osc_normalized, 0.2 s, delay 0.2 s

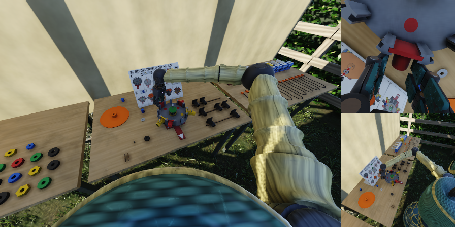R 780 46 908, 11 13 -99, -74 67 1, 40. Base. Head -4 48. Camera 129 -6 1492, 67 -4 -74, -6 -100 0

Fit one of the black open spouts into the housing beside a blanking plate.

[-0.005, -0.022, 0.178, -0.006, 0.000, -0.039, 0.28, 0.000, 0.000, 0.000, 0.000, 0.000]
